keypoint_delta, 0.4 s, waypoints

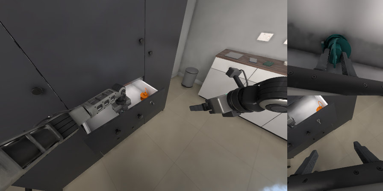R 244 303 278, -20 79 58, 94 0 33, 94. L -136 552 425, 0 100 0, 73 0 68, 31. Base. Head 6 42. Camera 624, 0 67 74, 100 0 0

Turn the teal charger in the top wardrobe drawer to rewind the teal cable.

R500500500 L500500500476499480521500522 B500500500 E500500
